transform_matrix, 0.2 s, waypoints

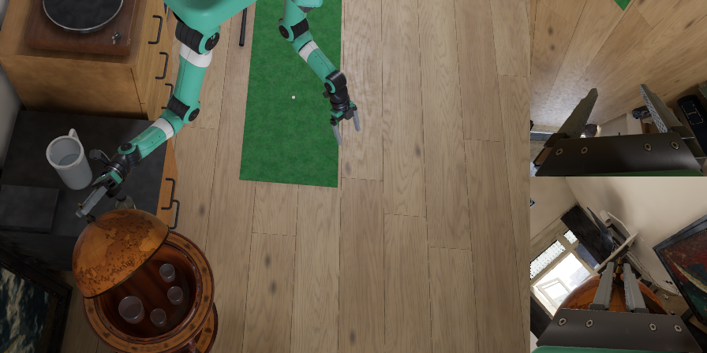R 155 -729 455, 40 -86 32, -46 -49 -74, 17. L 329 200 50, 48 0 -88, 0 100 0, 80. Base. Camera 919 -827 2093, -29 30 -91, 65 76 4
right matrix: -0.791 -0.461 0.401 0.155 -0.147 -0.494 -0.857 -0.729 0.593 -0.737 0.323 0.455; gripper: 0.017
left matrix: -0.878 0.000 0.479 0.329 0.000 1.000 0.000 0.200 -0.479 0.000 -0.878 0.050; gripper: 0.080
base: 0.000 0.000 0.000

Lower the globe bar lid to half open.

right matrix: -0.727 -0.528 0.439 0.179 -0.150 -0.502 -0.852 -0.727 0.670 -0.685 0.285 0.460; gripper: 0.000
